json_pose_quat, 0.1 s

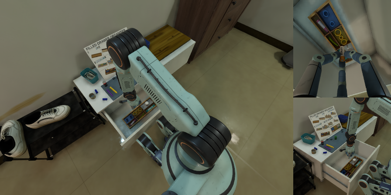R 408 -26 200, 0 -11 -99, 47 -88 10, 10, tips 0 -13 146, 12 7 146, -10 6 145. Base. Camera 71 167 1048, 34 -32 -89, -68 -73 0
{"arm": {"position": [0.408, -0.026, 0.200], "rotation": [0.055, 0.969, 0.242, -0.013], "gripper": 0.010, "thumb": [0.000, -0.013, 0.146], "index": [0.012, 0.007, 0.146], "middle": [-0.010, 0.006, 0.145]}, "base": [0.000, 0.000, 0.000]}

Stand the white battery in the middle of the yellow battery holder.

{"arm": {"position": [0.409, -0.026, 0.156], "rotation": [0.126, 0.921, 0.362, -0.072], "gripper": 0.000, "thumb": [0.000, -0.007, 0.143], "index": [0.003, -0.001, 0.140], "middle": [-0.003, 0.003, 0.142]}}
